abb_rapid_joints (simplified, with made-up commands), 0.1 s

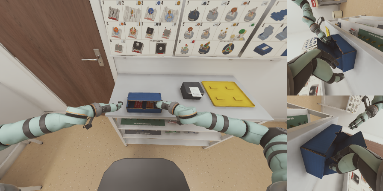R joints 39 56 -59 124 11 -42 8, 474 -97 81, 86 -1 -51, 6 99 8, 0, tips 13 35 104, 18 45 105, 4 44 105. L joints 32 72 -50 134 30 -35 -5, 432 158 102, 79 -2 -61, -2 100 -6, 24, tips 13 -21 104, 18 -58 106, 4 -57 105. Torso joints 284. Base. Head 0 45. Camera 116 0 548, 65 0 -76, 0 -100 0
T_ROB_R: MoveAbsJ [39.0,55.7,-59.0,124.4,10.6,-41.9,7.6], v10, fine, tool0;
T_ROB_R: g_MoveTo 0.0;
T_ROB_R: Set_thumb [13.0,35.0,103.9];
T_ROB_R: Set_index [18.5,44.7,105.2];
T_ROB_R: Set_middle [4.4,44.4,104.6];
T_ROB_L: MoveAbsJ [32.1,71.7,-49.8,134.1,30.2,-34.9,-5.0], v10, fine, tool0;
T_ROB_L: g_MoveTo 24.2;
T_ROB_L: Set_thumb [13.0,-20.7,104.2];
T_ROB_L: Set_index [17.7,-57.6,105.6];
T_ROB_L: Set_middle [3.7,-57.5,105.1];
Set_torso [283.5];
Set_base [0.0,0.0,0.0];
Set_head [0.0,44.7];

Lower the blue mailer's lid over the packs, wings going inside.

T_ROB_R: MoveAbsJ [39.2,55.6,-59.2,124.1,10.9,-41.9,7.5], v20, fine, tool0;
T_ROB_R: Set_thumb [14.8,61.0,90.0];
T_ROB_R: Set_index [16.1,26.7,96.1];
T_ROB_R: Set_middle [3.8,37.3,101.6];
T_ROB_L: MoveAbsJ [34.3,72.5,-50.4,133.7,33.7,-35.5,-4.1], v100, fine, tool0;
T_ROB_L: g_MoveTo 31.8;
T_ROB_L: Set_thumb [13.0,-14.7,104.2];
T_ROB_L: Set_index [17.7,-63.6,105.7];
T_ROB_L: Set_middle [3.7,-63.5,105.1];
Set_base [0.0,0.2,0.0];
